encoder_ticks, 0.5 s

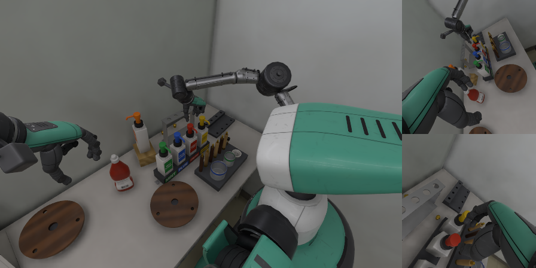R joints 137 16 -120 81 103 -108 135, 542 -137 281, 1 0 -100, 8 -100 0, 40, tips 15 19 125, 24 73 126, 6 74 126, -10 41 63, -22 39 57. L joints 148 66 -99 80 134 -102 -40, 430 329 464, 0 0 -100, -34 94 0, 53, tips 16 -13 125, 24 -81 126, 7 -81 126, -10 -40 66, -21 -39 60. Torso joints 209. Base. Camera 97 348 800, 45 -57 -69, -74 -67 7
3607,2230,682,2965,3215,821,3586,40,15,19,125,24,73,126,6,74,126,-10,41,63,-22,39,57,3735,2802,922,2954,3568,886,1592,53,16,-13,125,24,-81,126,7,-81,126,-10,-40,66,-21,-39,60,209,0,0,2048

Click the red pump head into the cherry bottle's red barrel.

3714,2361,702,3112,3157,864,3398,42,15,18,125,24,75,126,6,75,126,-10,41,65,-22,39,60,3735,2803,922,2954,3568,886,1592,54,15,-13,125,24,-82,126,7,-81,125,-10,-40,65,-21,-39,59,209,0,0,2048
